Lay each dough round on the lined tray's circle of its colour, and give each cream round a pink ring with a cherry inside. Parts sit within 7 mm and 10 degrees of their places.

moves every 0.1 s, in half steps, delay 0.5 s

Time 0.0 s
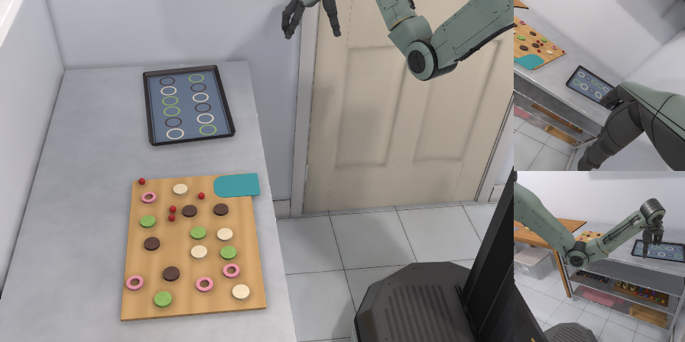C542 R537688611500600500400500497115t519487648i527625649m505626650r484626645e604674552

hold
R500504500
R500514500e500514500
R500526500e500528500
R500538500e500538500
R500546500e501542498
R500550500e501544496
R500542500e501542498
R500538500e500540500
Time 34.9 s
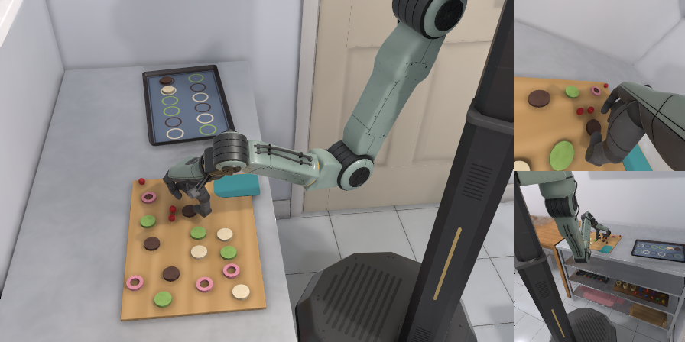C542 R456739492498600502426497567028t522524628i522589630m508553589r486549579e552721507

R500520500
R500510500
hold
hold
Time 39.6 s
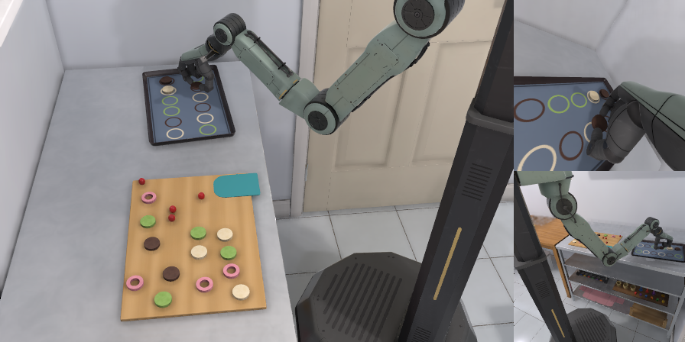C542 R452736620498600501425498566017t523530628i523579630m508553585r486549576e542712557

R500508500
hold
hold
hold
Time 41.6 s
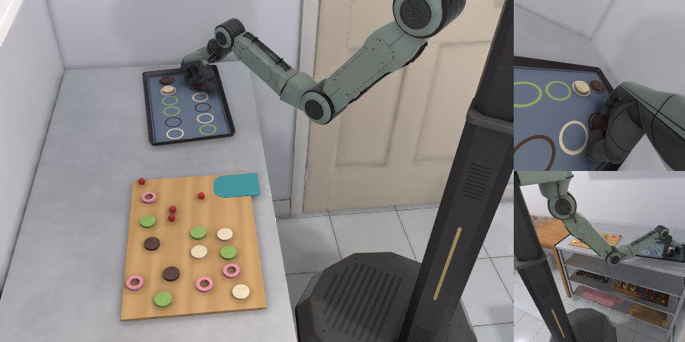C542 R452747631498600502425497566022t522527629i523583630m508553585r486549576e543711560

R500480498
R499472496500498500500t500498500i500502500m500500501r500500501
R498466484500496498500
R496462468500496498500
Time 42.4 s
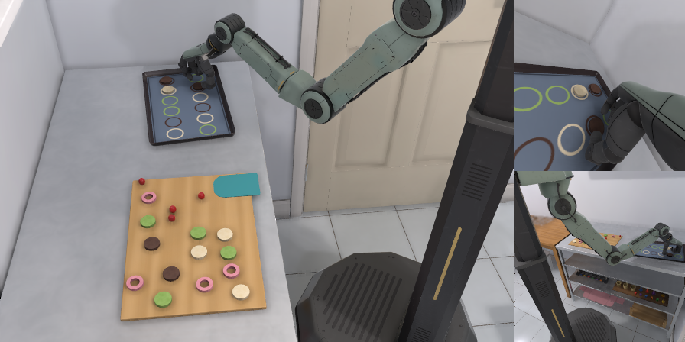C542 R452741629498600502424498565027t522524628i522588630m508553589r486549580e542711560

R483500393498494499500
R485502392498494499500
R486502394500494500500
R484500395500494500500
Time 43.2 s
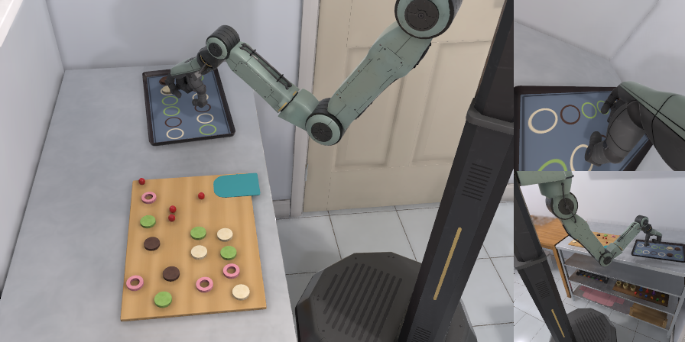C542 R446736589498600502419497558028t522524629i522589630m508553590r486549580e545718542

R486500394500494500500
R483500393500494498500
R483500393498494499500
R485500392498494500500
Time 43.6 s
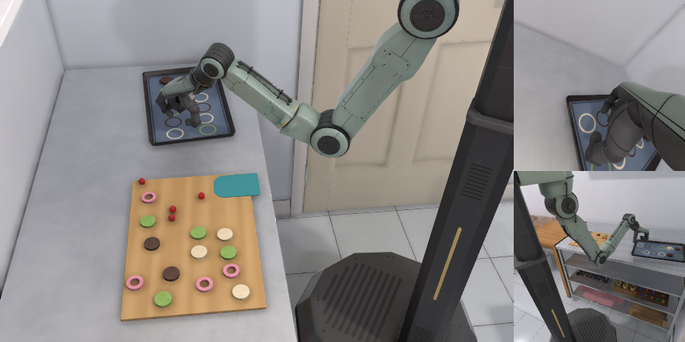C542 R443736565498600502416497555028t522524629i522589630m508553590r486549580e546720533

R486500394498494500500
R486500394498494500500
R485500392500494500500
R484500395500494500500
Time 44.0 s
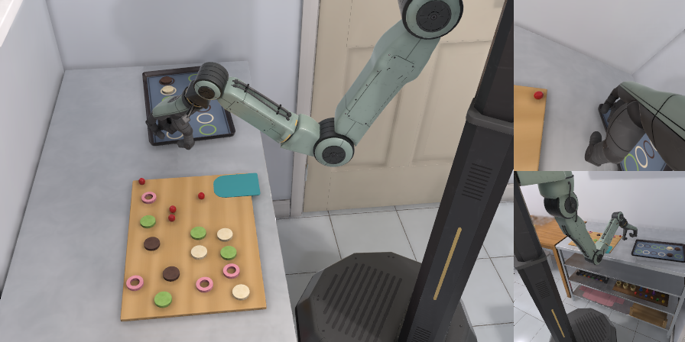C542 R440735541498600502414498551028t522524629i522589630m508553590r486549580e545720525

R484500395498494500500
R486502396498494500500
R487502406500494500500
R488504420500494500500
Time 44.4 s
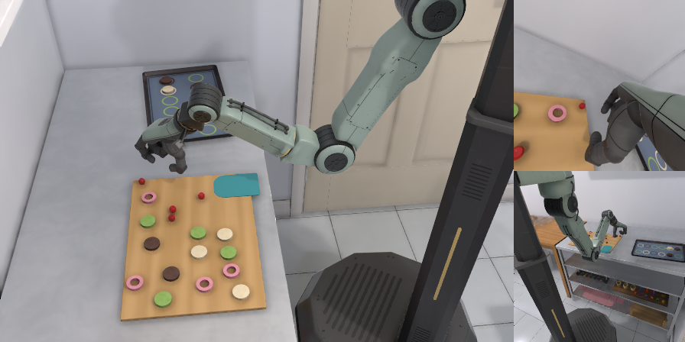C542 R437736517498600502412497547028t522524629i522589630m508553590r486549580e543718517

R491508440498494500500
R495512456498494500500
R497512474
R499510488
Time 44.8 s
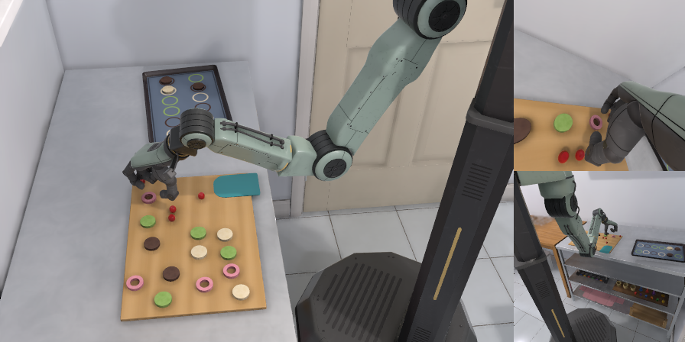C542 R434736494498600502410497544028t522524629i522589630m508553590r486549580e539715508

R499506496
hold
hold
hold
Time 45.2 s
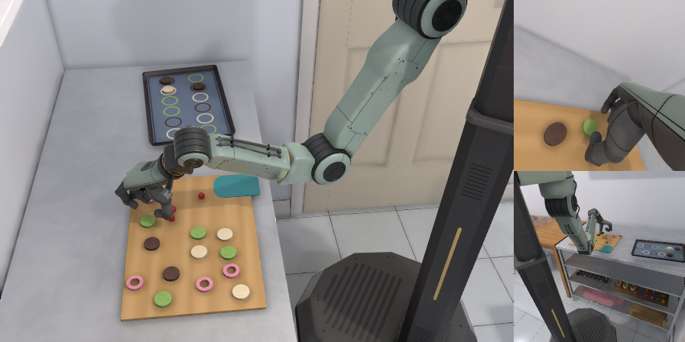C542 R432738483498600502409497540028t522524629i522589630m508553590r486549580e537714504

R500518500
R500536500
R500534502
R500520502
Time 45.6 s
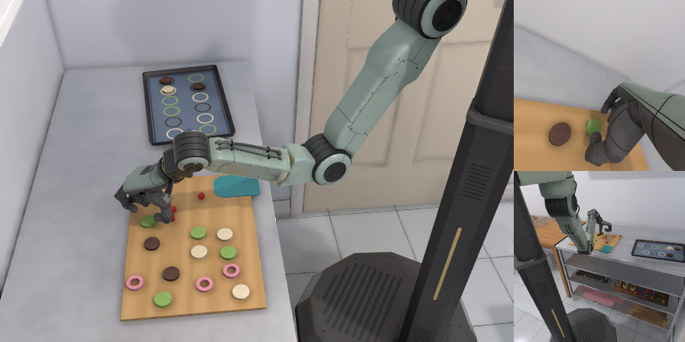C542 R432739483498600501408497540028t522524629i522589630m508553590r486549580e537714504

R502510500
hold
R500504500500498498500
Rt500501500i500498500
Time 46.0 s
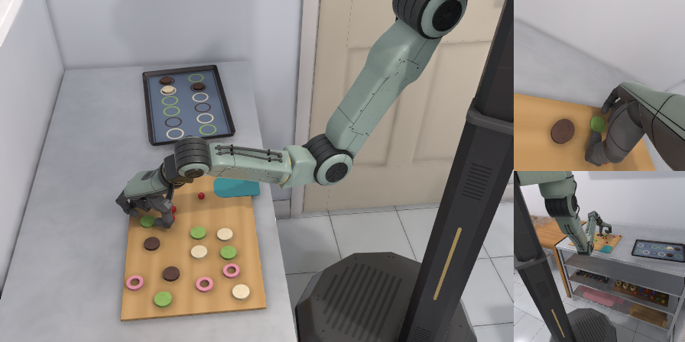C542 R432745483498600501408497540028t522524629i522589630m508553590r486549580e539715505

R502504500500500500500t500505500i501495500
hold
Ri500496501
Rt500503501i500496501
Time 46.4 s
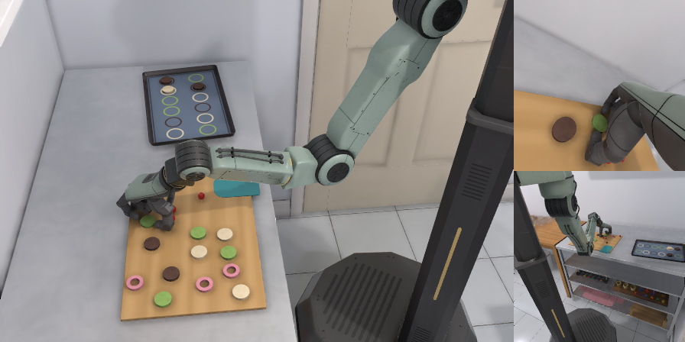C542 R432746483498600501408498540028t522524628i522589630m508553590r486549580e539715505

Ri500496501
Rt500503500i501495500
Rt500499500i500499500
R500504500t500500499i500499499m500500498r500500499
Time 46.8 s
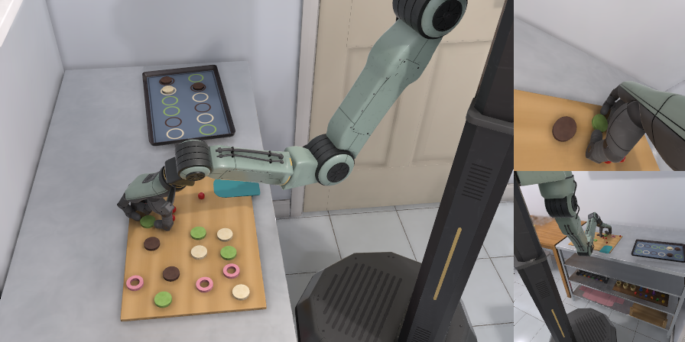C542 R432746483497600501408497540021t522528628i523584630m508553590r486549580e539715505

R500498502m500500497r500500497
R500492502t500501500i500499500m500500497
R500482502m500500498r500500497
R501472504m500500498
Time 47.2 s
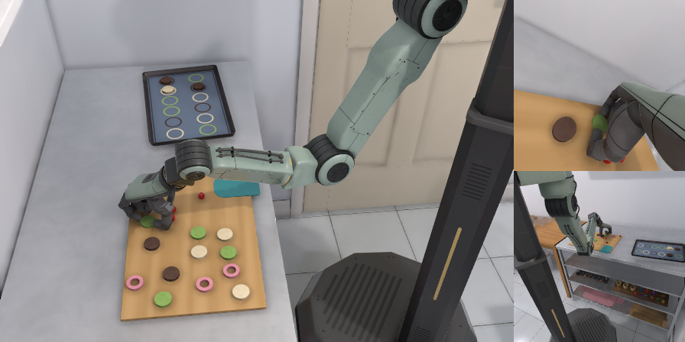C542 R432746483497600501408497540018t522530629i523580630m508553590r486549580e539715505

R502466518t500501500i500498500
R503466536
R506472558
R509482578
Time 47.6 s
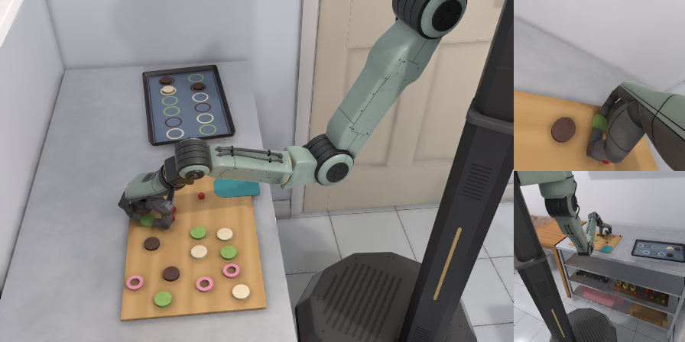C542 R432744483498600501408498540018t522530628i523580630m508553586r486549577e539715505

R510492595
R510496605
R513498608
R513500608
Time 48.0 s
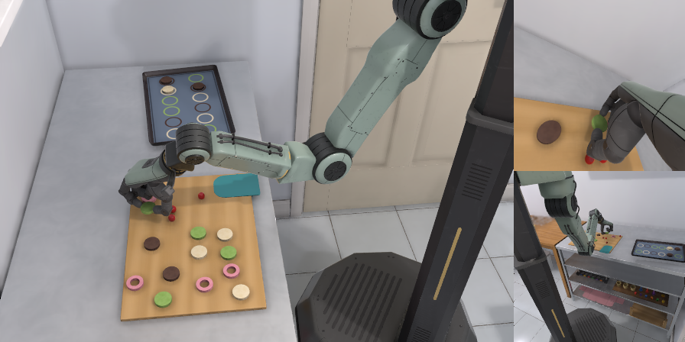C542 R433737491498600501408497540017t522530629i523580631m508553585r486549576e539715508

R513500608
R513500608
R511500609
R511500609
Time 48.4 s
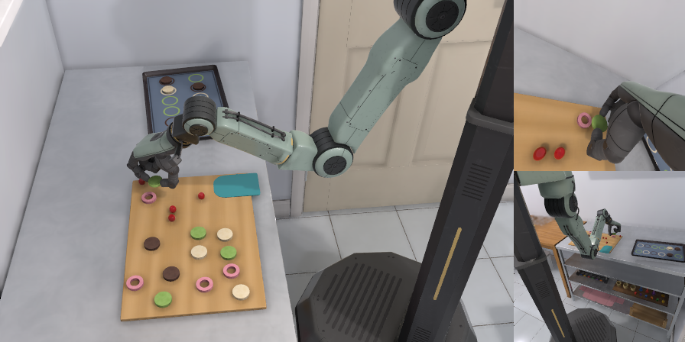C542 R435735514498600501408498540017t522530629i523580631m508553585r486549576e542718517

R513500608
R513500608
R513500608
R511500609
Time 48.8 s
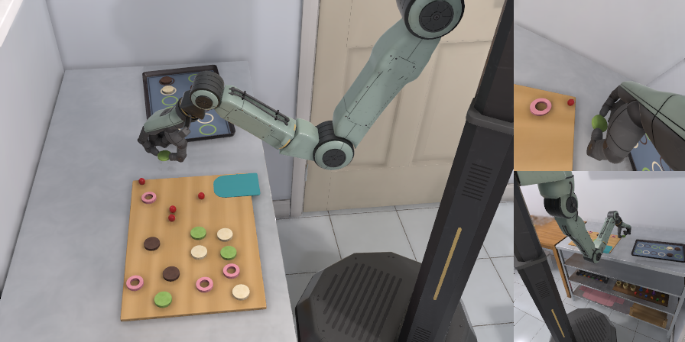C542 R438735538498600501408498539017t522530629i523580631m508553585r486549576e544719526

R511500609
R512500606
R513500608
R511498609
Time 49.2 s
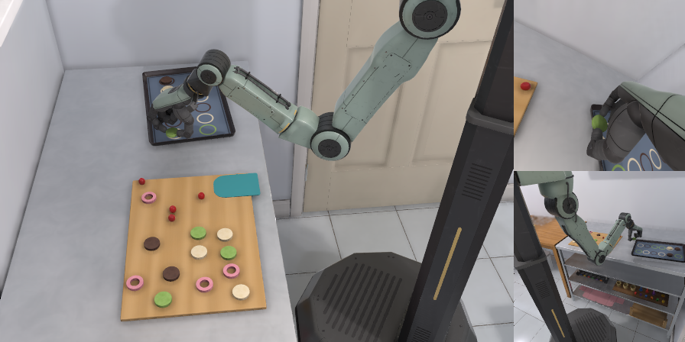C542 R441736563498600501408498539017t522530629i523580631m508553585r486549576e545719535

R513500608
R512500606
R511498609
R513500608
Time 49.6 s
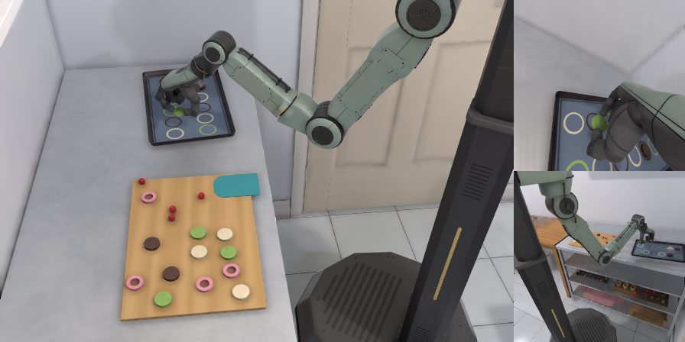C542 R443736587498600501408498539017t522530629i523579631m508553585r486549576e543716545

R512500606
R512500604
R511504594
R510510580
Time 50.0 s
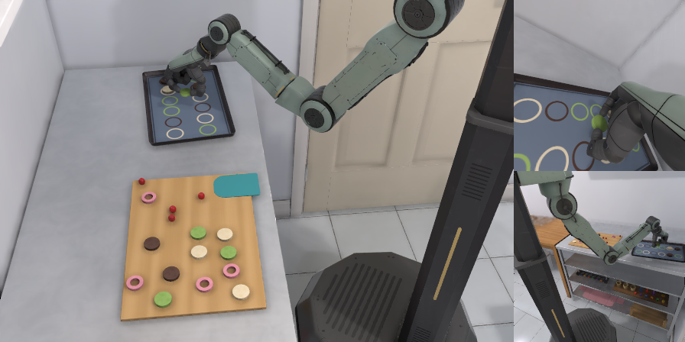C542 R445736612498600500408498539017t522530629i523579631m508553585r486549576e540711557

R506518558
R504522538
R501520520
R500516506502498500500t500502499i500498499
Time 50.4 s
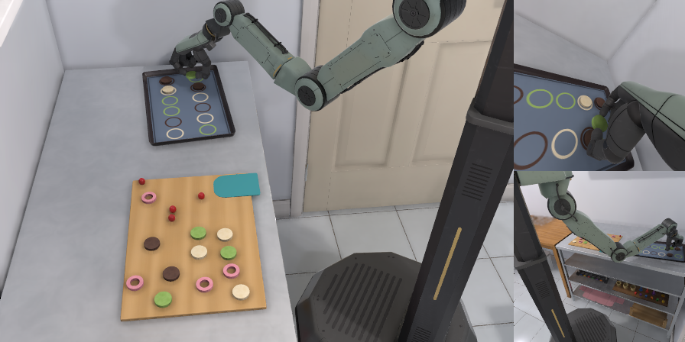C542 R448736635498600500408498540017t522530629i523579631m508553585r486549576e538704570

R500508500
Rt500501500
hold
hold
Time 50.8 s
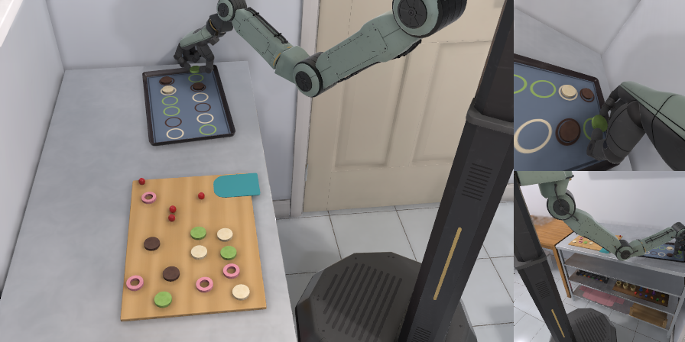C542 R449740645498600501408498540017t522530629i523579631m508553585r486549576e537700575

R500516498
R500528498
R501528498
R502518500
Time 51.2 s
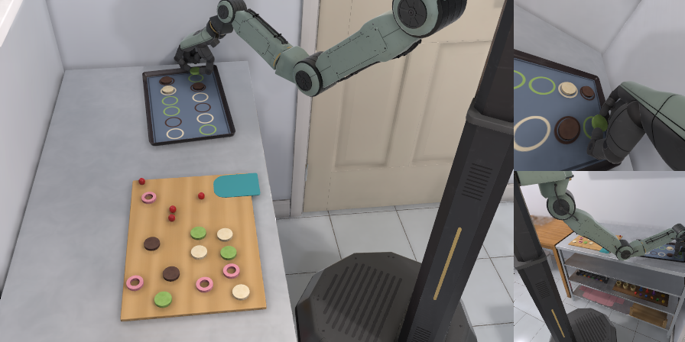C542 R449741645498600501408498539016t522531629i523579630m508553585r486549576e537700575

R500508500i500499500
Rt500499500i500501500
hold
Rt500498500i500501500
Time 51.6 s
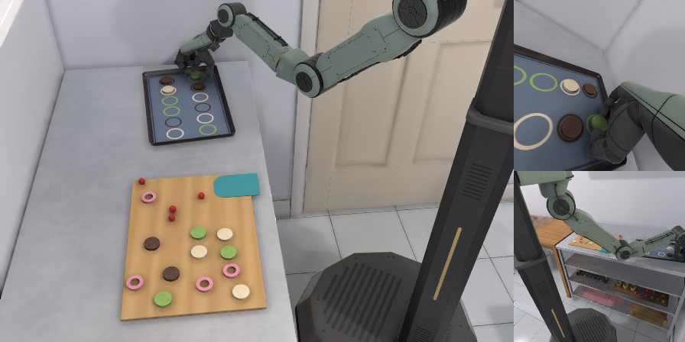C542 R449746645498600501408498539016t522531629i523579630m508553585r486549576e538701574

Ri500502500
Rt500496500i499504500
Rt500495500i499507500m500500501r500500501
Ri499505500m500500503r500500503
Ri500503500m500500504
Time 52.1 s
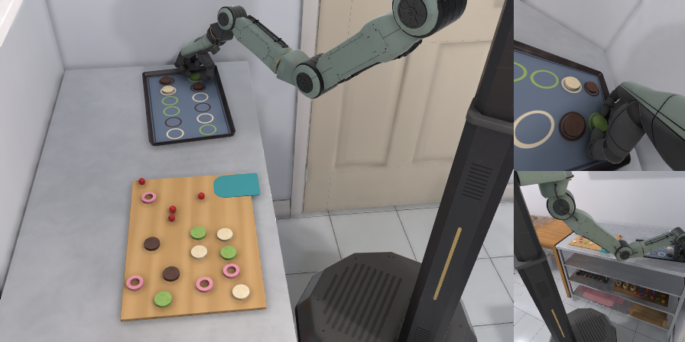C542 R449747645498600501408498539017t522530629i523580630m508553585r486549576e538701574

Ri500502500r500500502
R500496500i500501500r500500501
R500490500r500500501
R500482500t500501500i500499500
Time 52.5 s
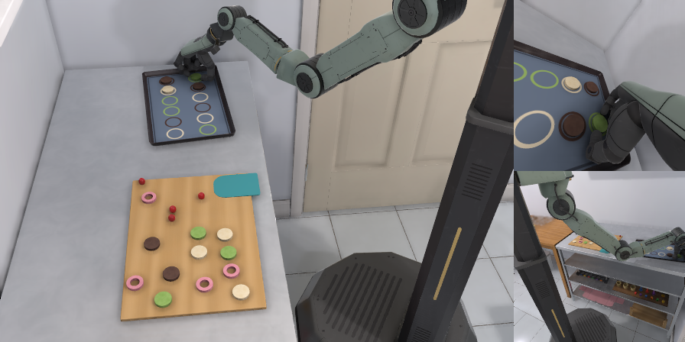C542 R449747645498600501408498539025t522525629i522586630m508553586r486549577e538701574

R501474496t500499500i500501500
R500466485
R497462472
R495466448m500500501
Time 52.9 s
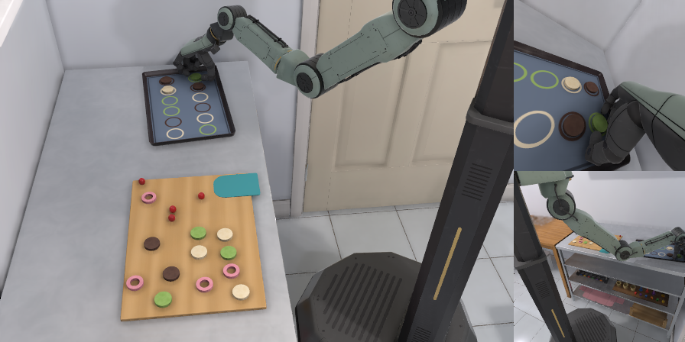C542 R449746645498600501408498539027t522524629i522588630m508553589r486549579e538701574

R493476425498500500500
R493488409
R491496399
R492500395
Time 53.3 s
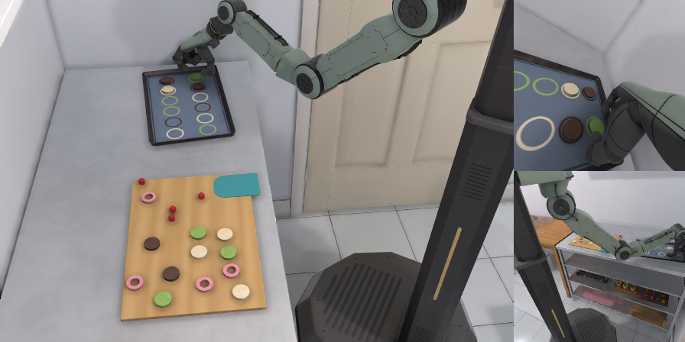C542 R449739641498600501408498539028t522524629i522588630m508553589r486549579e538702573

R492502395
R492502397
R492500395
R492500395
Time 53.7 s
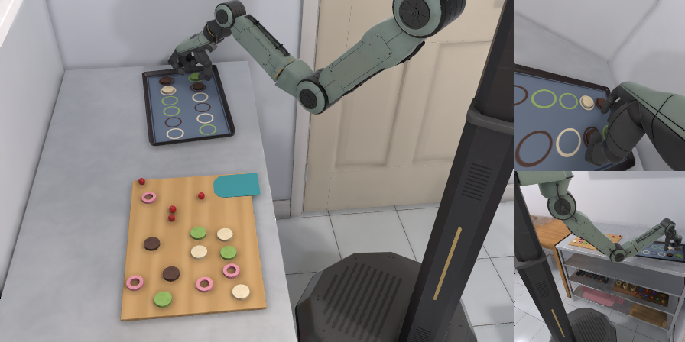C542 R447735622497600501408497539028t522523629i522589630m508553590r486549579e540709562

R490500397
R490502397
R492502397
R492500397
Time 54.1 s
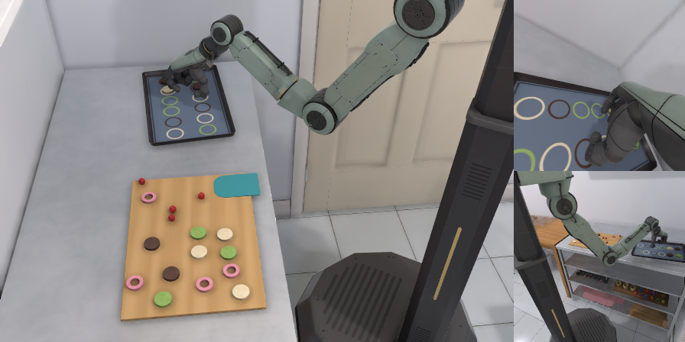C542 R446735598497600501408497539028t522523629i522589630m508553590r486549579e543715550

R492500397
R492500395
R492500395
R492500397
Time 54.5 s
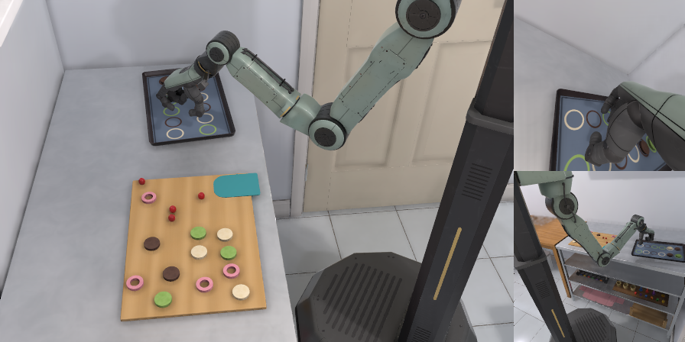C542 R444736575497600501408497539028t522523629i522589630m508553590r486549579e546719539

R492500397
R490500397
R490500397
R492500397
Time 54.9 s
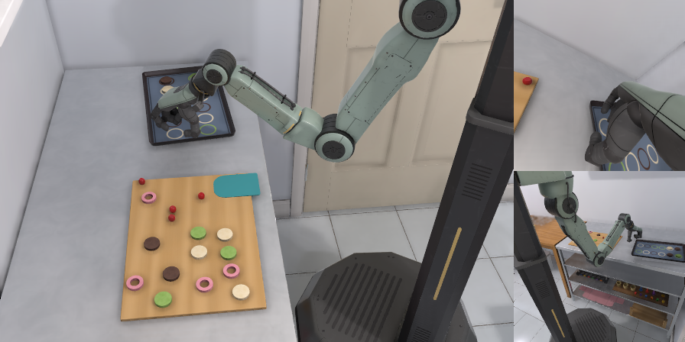C542 R443735551497600501408497539028t522523629i522589630m508553590r486549579e548721530

R492500397500500500500
R492500395
R492498395
R492500397
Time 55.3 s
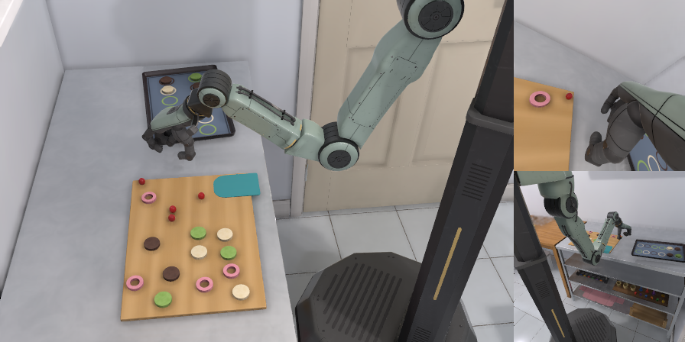C542 R441735528498600501408497539028t522523629i522589630m508553590r486549579e547721522

R492500397
R492500397
R491500399
R493502409
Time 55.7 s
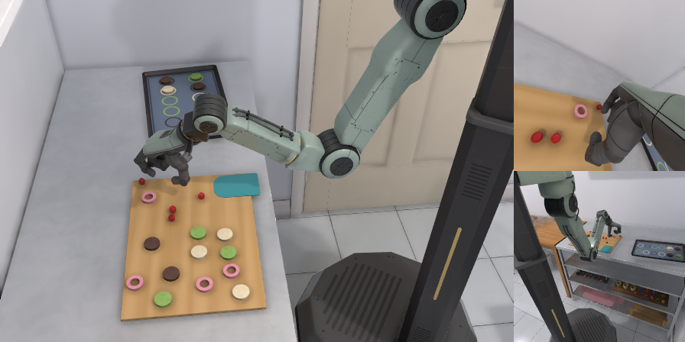C542 R440735504498600501408497539028t522523629i522589630m508553590r486549579e545719514

R495504423
R495508441
R497510457
R498512476
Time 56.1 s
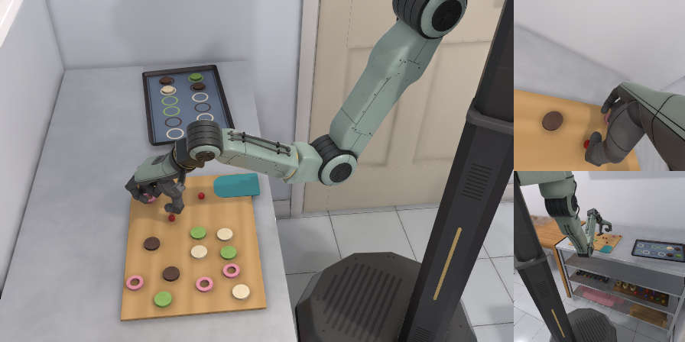C542 R438736481498600502408497539028t522523629i522589630m508553590r486549579e540715504

R499510488
R499506496
R500502500
hold
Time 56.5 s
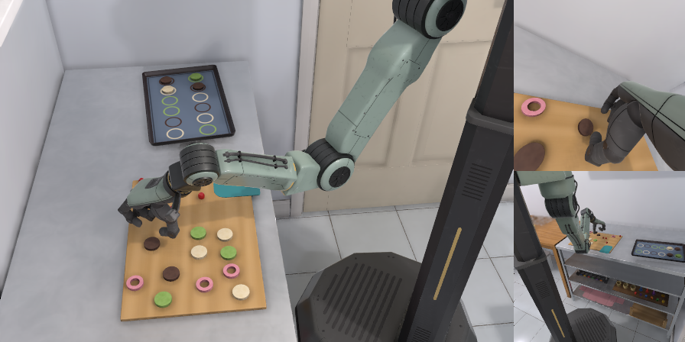C542 R437737467498600501408497539028t522523629i522589630m508553590r486549579e538713497

hold
R500518502
R500536502
R500534500
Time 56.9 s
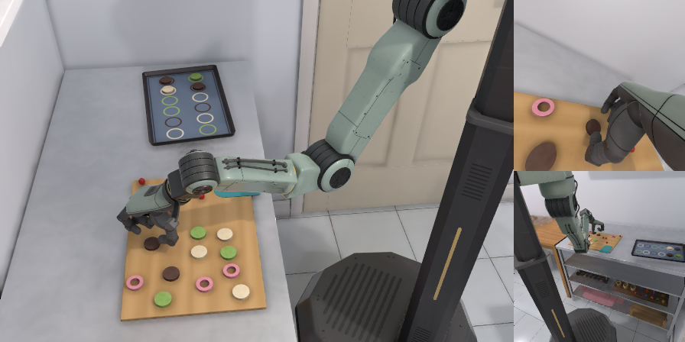C542 R437739466498600501408497539028t522523629i522589630m508553590r486549579e538712497

R500522500
R500510500
hold
Rt500502500i500499500
Rt500505500i500495500
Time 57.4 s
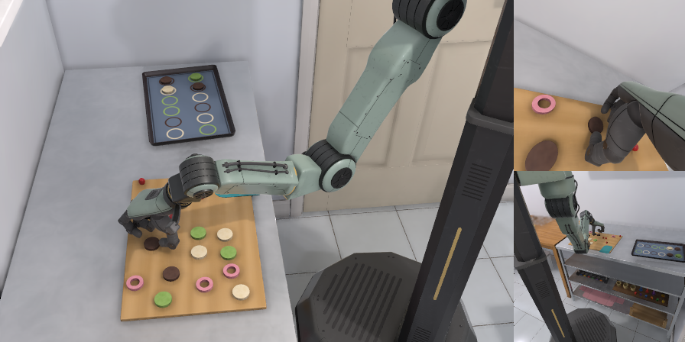C542 R437744466498600501408498539028t522523629i522589630m508553590r486549579e540713498

hold
Rt500504500i500495500
Rt500503500i501496500
Ri501496500
Rt500502500i500496500
